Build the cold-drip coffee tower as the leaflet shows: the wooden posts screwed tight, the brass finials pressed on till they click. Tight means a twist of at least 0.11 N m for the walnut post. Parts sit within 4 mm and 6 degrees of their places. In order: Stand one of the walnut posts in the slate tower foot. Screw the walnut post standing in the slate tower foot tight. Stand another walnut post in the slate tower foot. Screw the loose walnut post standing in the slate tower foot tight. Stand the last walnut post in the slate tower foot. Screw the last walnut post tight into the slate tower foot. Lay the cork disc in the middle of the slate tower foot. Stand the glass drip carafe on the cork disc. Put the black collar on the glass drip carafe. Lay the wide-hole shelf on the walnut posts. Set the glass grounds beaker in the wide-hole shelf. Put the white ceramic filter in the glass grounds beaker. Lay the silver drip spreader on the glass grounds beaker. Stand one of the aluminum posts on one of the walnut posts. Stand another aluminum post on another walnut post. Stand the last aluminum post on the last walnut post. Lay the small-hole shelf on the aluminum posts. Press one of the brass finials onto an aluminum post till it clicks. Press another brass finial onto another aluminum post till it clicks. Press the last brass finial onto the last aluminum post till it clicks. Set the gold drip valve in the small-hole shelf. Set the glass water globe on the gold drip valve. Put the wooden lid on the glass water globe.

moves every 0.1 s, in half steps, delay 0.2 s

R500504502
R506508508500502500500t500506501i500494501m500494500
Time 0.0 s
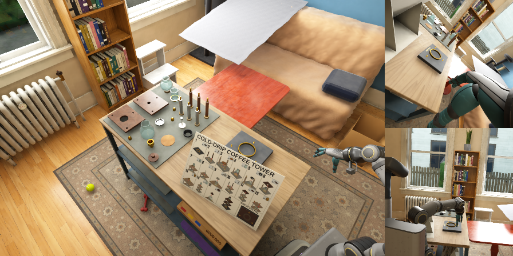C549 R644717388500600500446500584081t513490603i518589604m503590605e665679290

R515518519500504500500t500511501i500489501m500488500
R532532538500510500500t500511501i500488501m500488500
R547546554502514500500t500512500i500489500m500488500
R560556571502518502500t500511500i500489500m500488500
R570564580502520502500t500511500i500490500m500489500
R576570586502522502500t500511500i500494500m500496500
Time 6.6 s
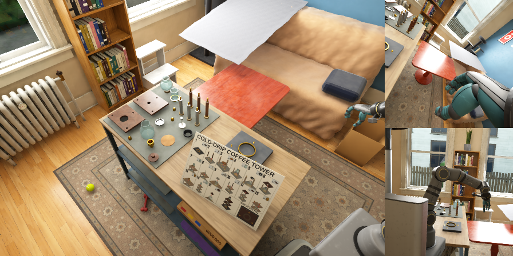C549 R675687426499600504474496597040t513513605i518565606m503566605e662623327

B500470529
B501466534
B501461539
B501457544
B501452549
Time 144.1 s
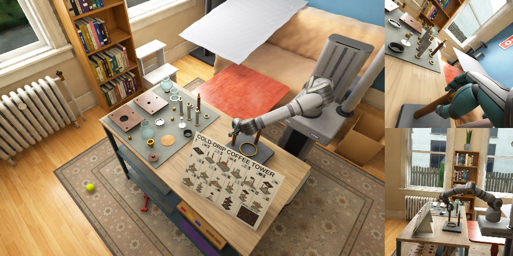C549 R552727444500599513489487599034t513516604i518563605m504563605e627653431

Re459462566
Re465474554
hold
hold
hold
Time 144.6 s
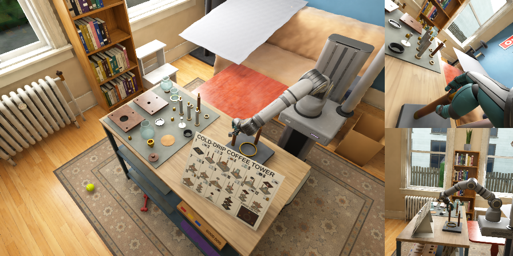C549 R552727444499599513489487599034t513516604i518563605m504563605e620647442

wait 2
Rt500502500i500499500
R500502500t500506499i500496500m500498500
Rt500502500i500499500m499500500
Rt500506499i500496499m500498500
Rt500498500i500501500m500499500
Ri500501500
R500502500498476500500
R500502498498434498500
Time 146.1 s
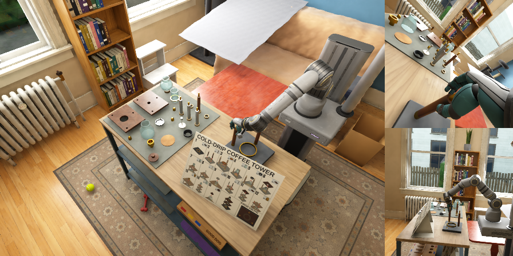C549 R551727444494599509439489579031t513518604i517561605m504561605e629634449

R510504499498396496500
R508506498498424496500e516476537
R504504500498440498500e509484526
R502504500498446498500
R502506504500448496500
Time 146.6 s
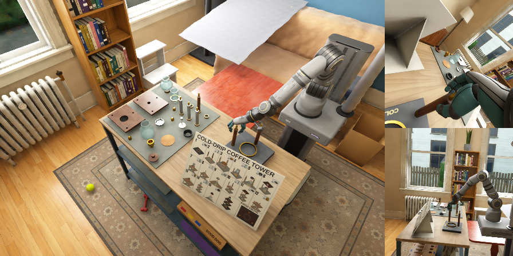C549 R553727443492600502401491514031t513518604i517561605m504561605e635627457

R504508504500448496500
R502508504500446498500
R500504504500446500500
R498502502500446500500
R498500502500446498500
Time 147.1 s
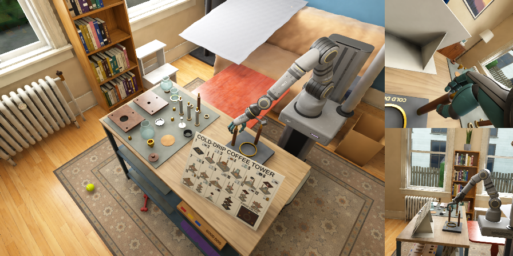C549 R553728443494600499403494478031t513518604i517561605m504561605e630626472

R498502500500438498500
R498500502500424498500
R496498502500410498500
R494496504500392498500
R494498502500376498500e451556556
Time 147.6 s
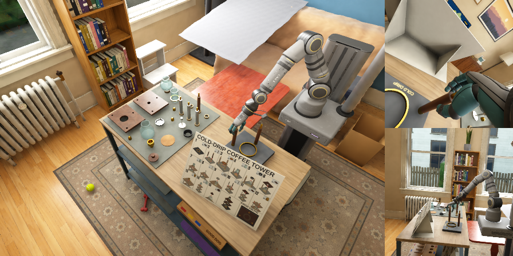C549 R554728443496600498420496440031t513518604i517561605m504561605e623630493

R496500502500362498500e439554509
R498502500500356498500e430552464
R498502500500354498500e425552432
R498504500502354500500e425556408
R498504498504352500500
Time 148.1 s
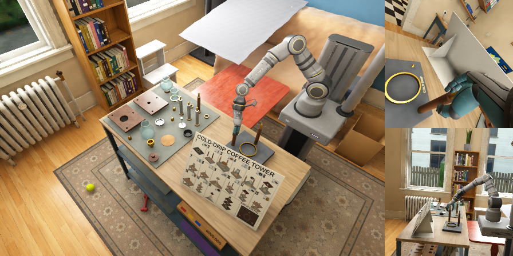C549 R554727444499600498494498400031t513518604i517561605m504561605e611641496

R500504496504354502500
R500502496504384502500
R500502496502428500500
R500502496
hold
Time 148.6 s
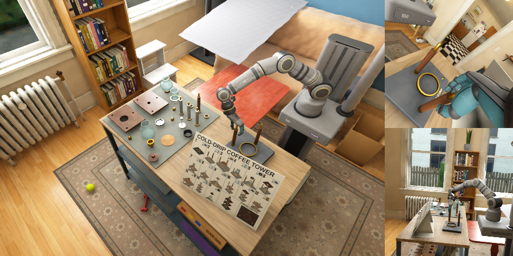C549 R553727444500600499576500435031t513518604i517561605m504561605e601652478

hold
hold
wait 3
Rt500504500i500496500m500496500
R498502500e505496488
Ri500496500m500496500
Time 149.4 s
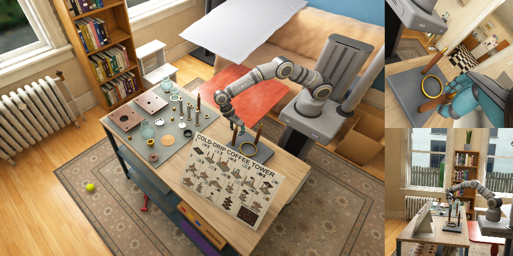C549 R553727444500600500581500442031t513518604i517561605m504561605e600653476

Rt500503500i500496500m500496500
Ri500496500m500496500
Rt500502500i500496500m500496500
Rt500503500i500496500m500496500
Ri500496500m500496500
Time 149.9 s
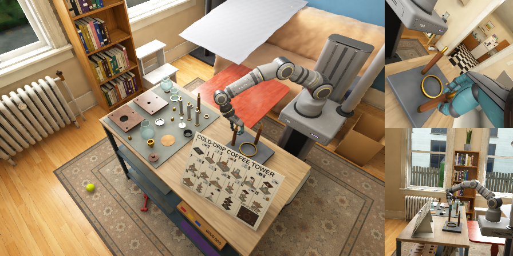C549 R553727444500600500581500442020t513522604i517555605m504554605e600653475

Rt500498500i500496500m500496500
Ri500501500m500496500
Rt499500500i500499500m500499500
Rt500507499i500496499m500499499
Rt501511498i500492498m500498499
Rt501508498i500494498m500498499
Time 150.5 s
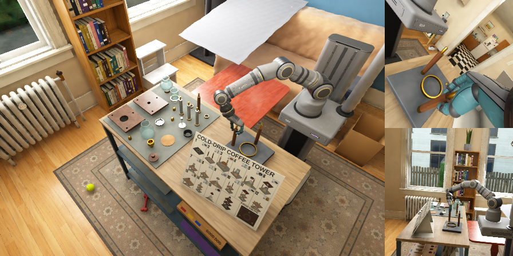C549 R553727444500600500581500442017t513522604i518552606m504550605e600653475

Rt501508498i500494498
Rt501509498m500497499
Ri499493498
Rt501510498
R500502498500530500500i499492498e514476495
R500504498500570500500e533450490
R498502498500608500500t501510497i500492497m500497498
R498502500500630500500t501511497
R496502502500636500500t501513496i499492497m500497499
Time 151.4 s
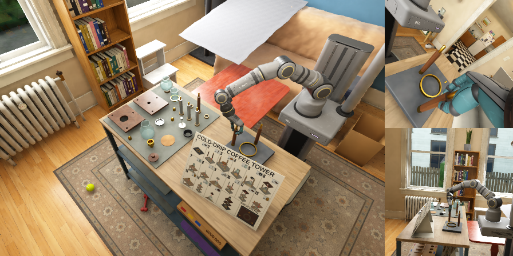C549 R553727444500600500569500427013t513524604i518550606m503549605e604648474

R498502502500638500500t502514496
R498502502500638500500
R498502502500638500500i499491497
R498502502500638500500
R498502502500636500500
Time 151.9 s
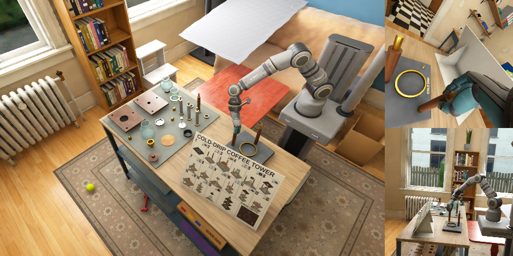C549 R553727444500600500483500402013t512524604i517551605m503548605e618633475

R500502504500620500500
R500502504500598502500
R500502502502578500500
R500504502502568500500
R500506502502562500500
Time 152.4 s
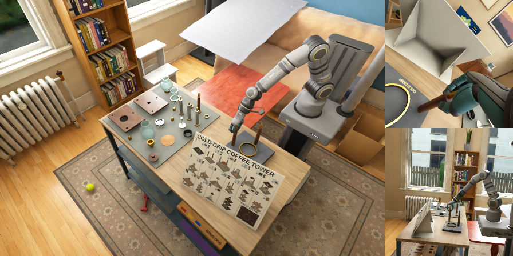C549 R553727444500600499415500447013t512524604i517551605m503548605e628627472

R500506502500560502500
R500506502500558500500
R500506502500558500500
R500504502502558500500
R500500502502548502500
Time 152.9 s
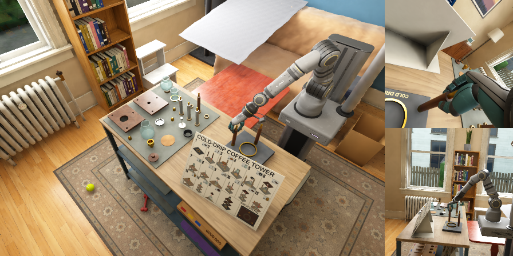C549 R553727444501600499401501487012t513525604i517552606m503548605e636629454

R498500500502532502500
hold
hold
hold
hold
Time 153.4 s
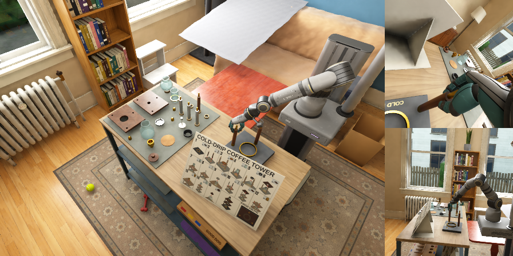C549 R553727444500600500401500512013t513525604i517552606m503549605e643637437

Rt500509497i500492497m501498499
Rt500503499i500497499m500499499
Rt500499500i500501500m500501500
R500500502t500499500i500502500
Rt500499500i500502500m500502500
Rt500498500i500502500m500503500
Rt500495500i500506500m500508500
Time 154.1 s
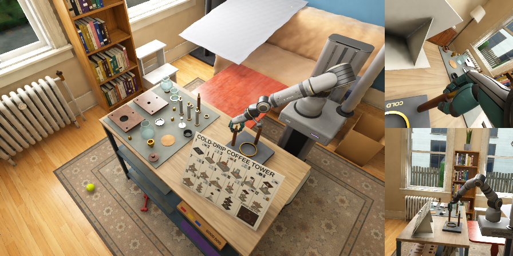C549 R553727444500600500401500512017t512523604i518554606m503550605e643637437

Rt500493500i500507500m500510500
Rt500496500
hold
hold
hold
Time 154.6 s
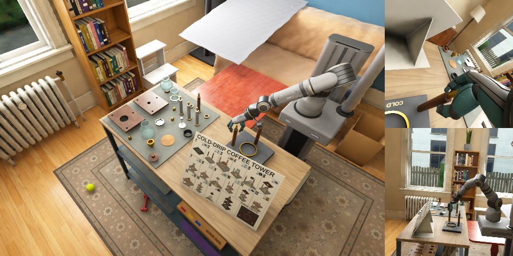C549 R553727444500600500401500512031t512517604i518561606m503561605e643637437

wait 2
R498504500500496500500e502496504
R500508500500474500500e477464555
R500510500500450500500e450436616
R500506502500428500500e436430651
R496498502498412500500
R494492500498402502500
R496494498498390504500
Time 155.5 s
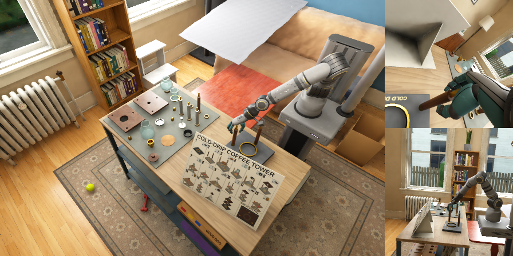C549 R553728444501600501401501486031t512517604i518561606m503561605e634628456

R496498498498380504500
R500502498498374502500
R500504498498370500500
R502504500500368498500
R504506502500368498500
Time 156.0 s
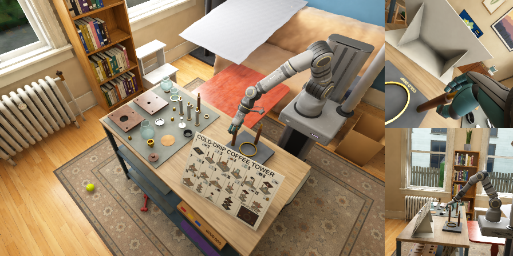C549 R552727444499600501438500421031t512517604i518561606m503561605e624631463

R504506502500368496500
R504506502500370496500
R502504502500370498500
R502504502500370498500
R502504504500392498500
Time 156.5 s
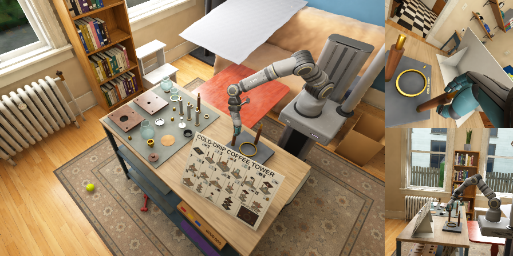C549 R553727444499600500523500403031t512517604i518561606m503561605e610643463

R502504502500430498500
hold
hold
hold
hold
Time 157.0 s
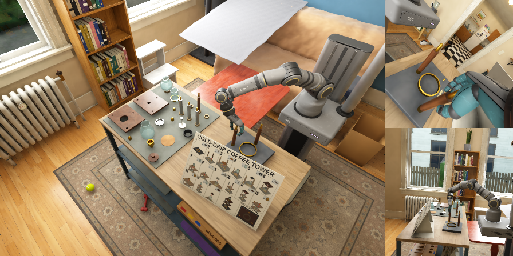C549 R553727444500600500573500431031t512517604i518561606m503561605e604652461

R500502500500500500500
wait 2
Rt500503500i500496499m501498500
Rt500505500i500494499m501495500
R500502498i500494500
Rt500504500m500495500
Rt500503500i500496500m500495500
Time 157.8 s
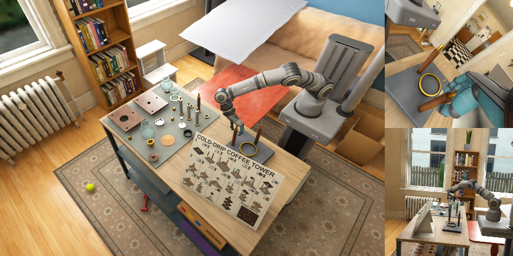C549 R553727444500600500573500431023t512521604i518556605m504557605e604652461

Rt500503500i500495500m500495500
Rt500504500i500495500m500495500
Rt500499500i500499500m500495500
Ri500501500m500495500
Rt500503499i500497499m500500499
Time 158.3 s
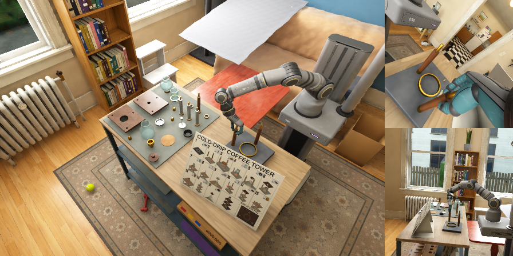C549 R553727444500600500573500431016t512522605i518552606m504550606e604652461

Rt501509498i500493498m500500499
Rm500499498
Rt501509498i499493498m500497499
Rt501509498
Ri499493498
Rt501510498
R500502500500508500500i500492498m500497499
R498502500500546500500
R498502500500590500500t501510497
R498502500500626500500t501511497i499492497
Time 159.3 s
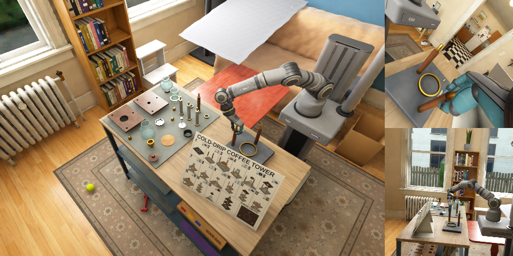C549 R553727444500600500569500428014t512524604i518551606m504549605e604651461

R498502500500644500500
R498502502500648500500t502512497i499491497
R496502502500650500500t502513496i499490496
R498502502500650500500m500497499
R498502504500650500500
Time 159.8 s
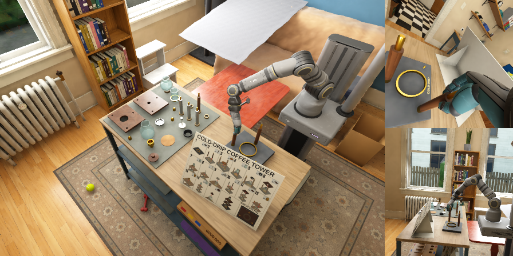C549 R553727444500600500484500401013t512524604i518551605m504549605e617636462

R500502504500650500500t502514496i499491497
R500502506500648500500
R502504506502632500500e567486451
R502508504502614500500
R500506504502598502500
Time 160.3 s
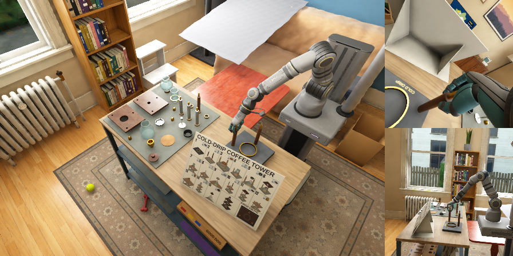C549 R553727444501600500408501462013t512525604i517552606m503549605e632628460

R498502502502572504500
R496498500502544504500t501510497
hold
Ri499486495
hold
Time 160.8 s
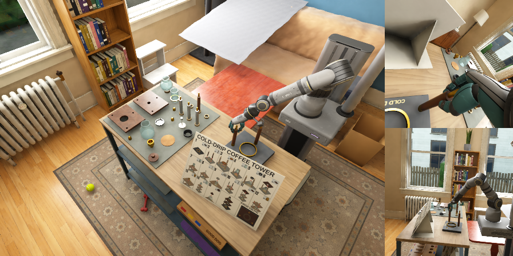C549 R553727444500600499400500509013t512526604i518552606m503549605e642636439

hold
Rt501508498i500492498m500499499
Rt500502500i500498500m500499500
R500500502t500499500i500501500m500501500
Rt500499500i500502500m500502500
Rt500499500i500502500m500503500
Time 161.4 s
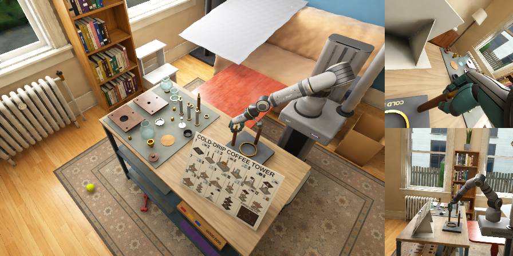C549 R553727444500600500400500509015t512523605i517552606m503549605e643637438

Rt500498500i500503500m500503500
Rt500494500i500507499m500509500
Rt501494500i500507499m500510500
Rt501497500
hold
hold
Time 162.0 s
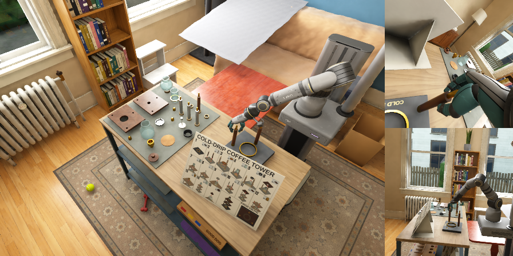C549 R553727444500600500400500509029t512518605i517560605m503559605e643637438

hold
R498502500
hold
R498504500500492500500
R500508502500468498500
R500508502500444498500
R498504502500422500500
R496496500500402502500
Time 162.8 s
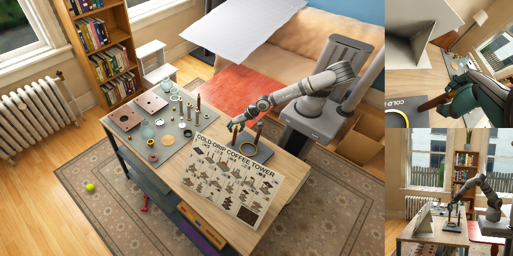C549 R553728444501600500400501501031t513518605i517562605m503561605e639632446

R496494498500386504500
R496496496498374504500
R498500498498370502500
R500502500498370500500
R502504502498370498500
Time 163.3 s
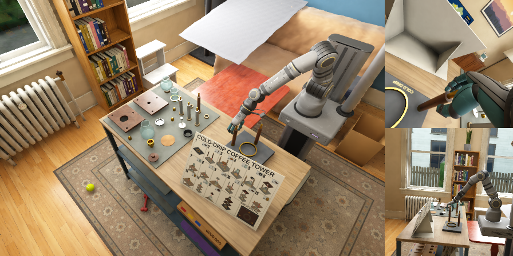C549 R552727444500600501423500436031t513518605i517562605m503561605e627629462

R504506502500370498500
R504506502500370498500
R504506500500370498500
R504504502500372498500e437576485
R504504502500372498500
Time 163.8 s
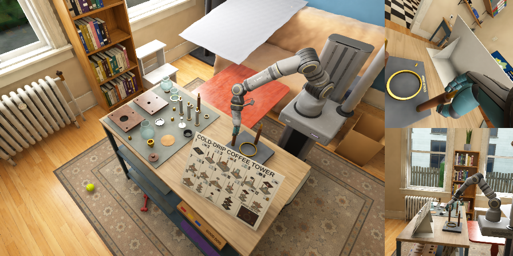C549 R553727444499600500501500400031t513518605i517562605m503561605e613640462

R502504502502384498500
R502504500500418498500
hold
hold
hold
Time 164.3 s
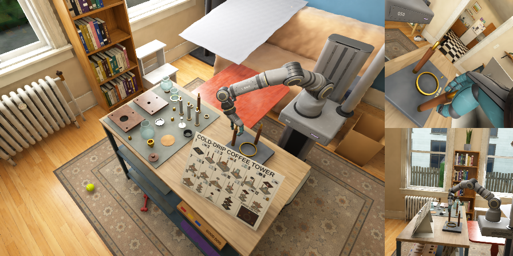C549 R553727444500600500570500429031t513518605i517562605m503561605e605652459

hold
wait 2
Rt500505500i500496500m500496500
Rt500506500i500495500m500495500
Rm500495500
Rt500505500i500495500m500495500
